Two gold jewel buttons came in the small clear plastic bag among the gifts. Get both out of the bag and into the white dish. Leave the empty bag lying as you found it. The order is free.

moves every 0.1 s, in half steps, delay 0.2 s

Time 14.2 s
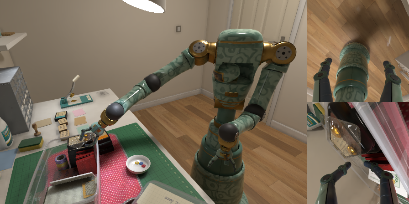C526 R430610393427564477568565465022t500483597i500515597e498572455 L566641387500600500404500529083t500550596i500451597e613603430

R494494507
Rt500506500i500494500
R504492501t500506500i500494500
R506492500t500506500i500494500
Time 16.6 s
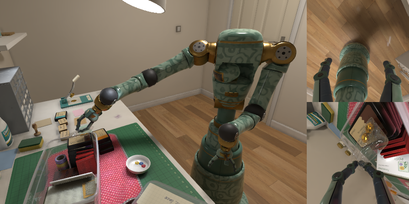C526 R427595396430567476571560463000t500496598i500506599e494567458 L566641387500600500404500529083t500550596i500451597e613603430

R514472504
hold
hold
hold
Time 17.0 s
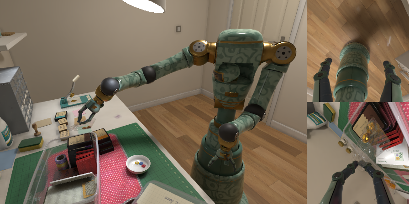C526 R430587396432569475572558462000t500496598i500506599e493564461 L566641387500600500404500529083t500550596i500451597e613603430

hold
R535500501506502500500
R568504499513504499500
R581508498516504500500
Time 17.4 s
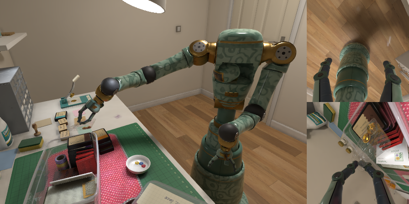C526 R431587396432569475572558462000t500496598i500506599e493564461 L566641387500600500404500529083t500550596i500451597e613603430

R582508497516504500500
R582508497517506498500
R581510498517506498500
R575514499518502501500
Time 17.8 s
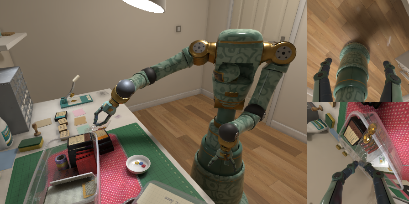C526 R448589395432571486571562467000t500496598i500506599e493566462 L567641387500600500404500529083t500550596i500451597e613603430

R568518499518498501500
R562524500519494499500
R556530500521490499500
R552534499521488499500
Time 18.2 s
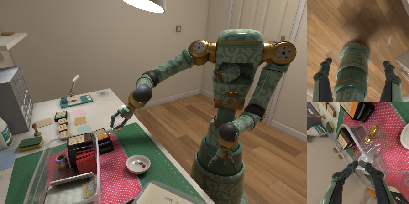C526 R463593394432573496572565475000t500496598i500506599e495569459 L566641387500600500404500529083t500550596i500451597e613603430

R552536499521488499500
R552536499521488499500
R551534501520488501500
R551536501520488501500
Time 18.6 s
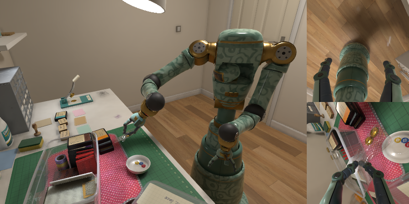C526 R474601394433574502573567492000t500496598i500506599e498573457 L566641387500600500404500529083t500550596i500451597e613603430

R549536501521488499500
R541530500523484500500
R531524500525480500500
R516518500529474501500
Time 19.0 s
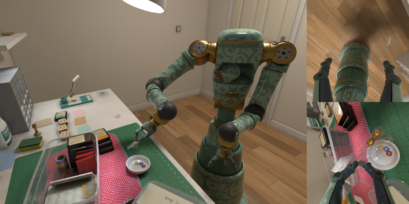C526 R484609393432573507574567510000t500496598i500506599e501577453 L566641387500600500404500529083t500550596i500451597e613603430

R508512500531470500500
R504510501532468498500
R501510502531468500500
R501510502531468500500
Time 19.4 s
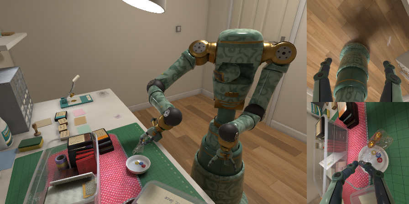C526 R487613393431572509569562538000t500496598i500506599e502578451 L566641387500600500404500529083t500550596i500451597e613603430

R502508501531468500500
R502506501533468500500
R501504502533468500500
R501504502533468498500
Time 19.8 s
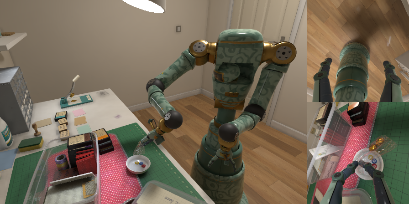C526 R486615393429570509557549566000t500496598i500506599e502576450 L566641387500600500404500529083t500550596i500451597e613603430

R504504501533468498500
R504504501533468500500
R502502501533470500500
R501502502533470500500
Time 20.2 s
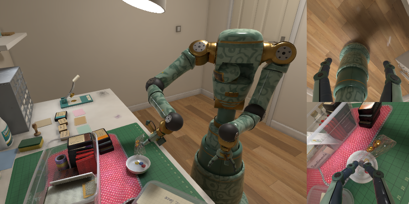C526 R487617393428569509538529588000t500496598i500506599e501575449 L566641387500600500404500529083t500550596i500451597e613603430

R503504503529470499500
R501502502518482501500
hold
hold
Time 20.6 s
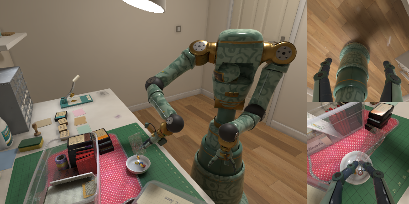C526 R486618393426567508518508598000t500496598i500506599e501573449 L566641387500600500404500529083t500550596i500451597e613603430

R504498501500500500500
hold
hold
hold
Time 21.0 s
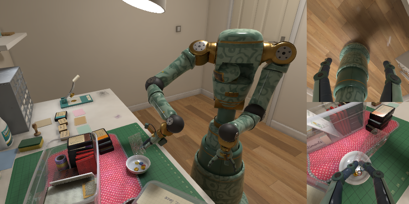C526 R487618393426567509517506598000t500496598i500506599e501573448 L566641387500600500404500529083t500550596i500451597e613603430

R479468503482514504500
R454438502465530505500
R445426504459536508500
R445428504459536508500
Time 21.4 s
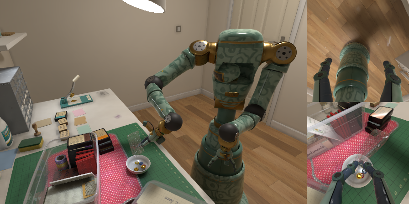C526 R483614393425566509524515596000t500496598i500506599e500572449 L566641386500600500404500529083t500550596i500451597e613603430

R443430504459536508500
R443434504457536507500
R441444503455534507500
R439456503454530509500
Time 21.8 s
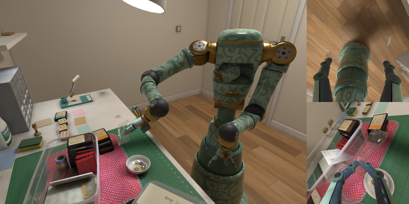C526 R471599394424565509546544577000t500496598i500506599e496567453 L566641387500600500404500529083t500550596i500451597e613603430

R437470502454528511500
R437482502454526511500
R435486502452524510500
R435486502451524512500
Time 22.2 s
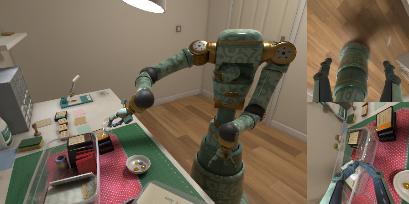C526 R457591394421562504556569546000t500497598i500506599e494564455 L566641387500600500404500529083t500550596i500451597e613603430

R435488504451526512500
R435490504451526512500
R435488502452524510500
R437490502454524511500
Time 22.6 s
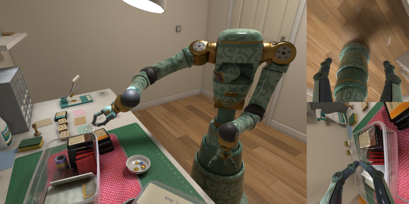C526 R442589395417555499555583507000t500497598i500506599e494564457 L566641387500600500404500529083t500550596i500451597e613603430

R441500505460520510500
R448512509469514506500
R462530513482508504500
R476542512494504500500
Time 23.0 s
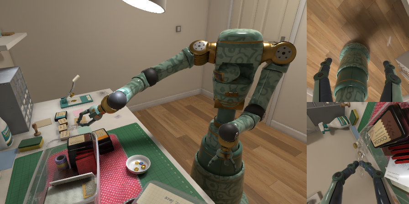C526 R428589395412548496547584473000t500497598i500506599e495565454 L566641386500600500404500529083t500550596i500451597e613603430

R492546506497500497500
R506544502495500495500
R513538497492500490500
R515532498489500485500
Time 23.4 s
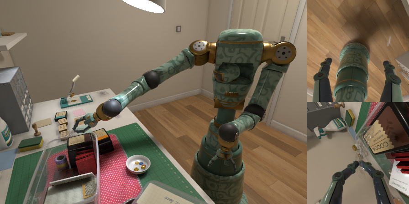C526 R423598397412548495547582466000t500497598i500506599e497567451 L566641387500600500404500529083t500550596i500451597e613603430

R518526496488500482500
R516522496487500480500
R515518498488500482500
R513514497489500485500
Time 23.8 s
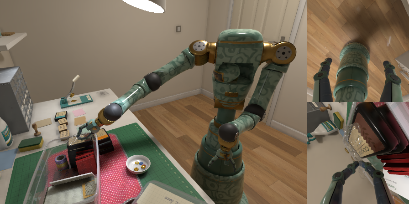C526 R426605395418557491555573460000t500497598i500506599e498569450 L566641387500600500404500529083t500550596i500451597e613603430

R508508500492500490500
R506500502
hold
hold
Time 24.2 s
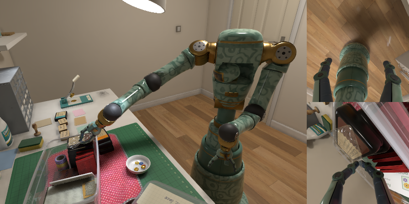C526 R428609394424564487562564455000t500497598i500506599e498570450 L566641387500600500404500529083t500550596i500451597e613603430

R504498501500508500500
R504498501500516500500
R506498502500522500500
R506498502500520500500t500514493i500481490
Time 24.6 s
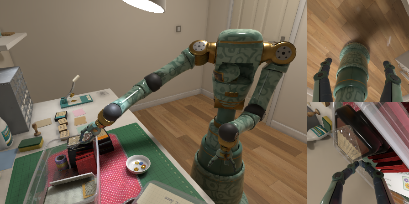C526 R428609394424564490560564453000t500497598i500506599e499569449 L566641387500600500404500529083t500550596i500451597e613603430

R506498502500512500500t500508495i500487493
Rt500497498i500499497
Rt500489499i500507498
Rt500488499i500509498
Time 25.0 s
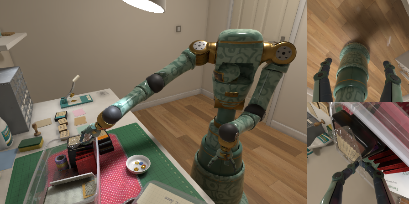C526 R428609394423564499555564446000t500497598i500506599e501568443 L566641386500600500404500529083t500550596i500451597e613603430

hold
Rt500497500i500504500
hold
R506496502
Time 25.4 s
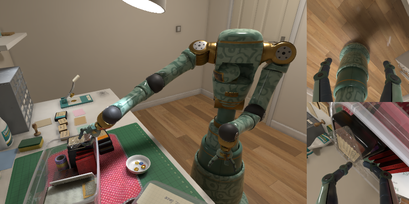C526 R428609394423564499555564446018t500485596i500514596e501568443 L566641387500600500404500529083t500550596i500451597e613603430

R509498498
R514498493
R521494491
R525488492
R526472496
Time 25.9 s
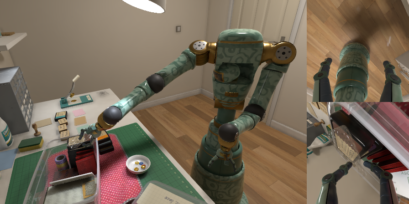C526 R429609393423564499555564446019t500485597i500514597e501568442 L566641387500600500404500529083t500550596i500451597e613603430

R529456499
R540448504
R551442509
R559440513
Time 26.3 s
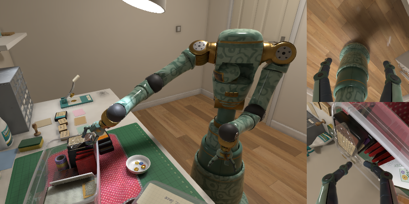C526 R434604392423564499555564446019t500485597i500514597e500569446 L566641387500600500404500529083t500550596i500451597e613603430

R557444513
R537466508
hold
R504496501
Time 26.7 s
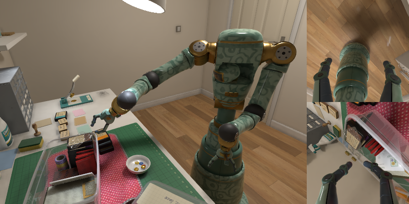C526 R445592393423564499555564446019t500485597i500514597e496568455 L566641387500600500404500529083t500550596i500451597e613603430

hold
hold
hold
hold
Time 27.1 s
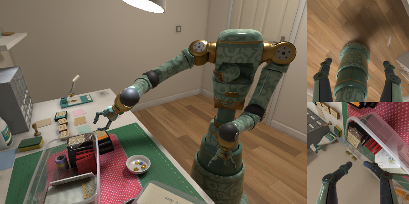C526 R446591394423564499555564446019t500485597i500514597e496568455 L566641386500600500404500529083t500550596i500451597e613603430

hold
hold
hold
hold
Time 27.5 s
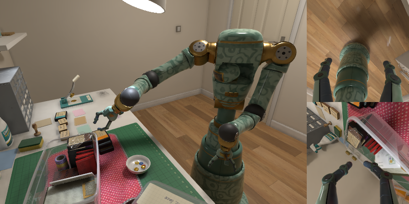C526 R446591394423564499555564446019t500485597i500514597e496568455 L566641387500600500404500529083t500550596i500451597e613603430

done
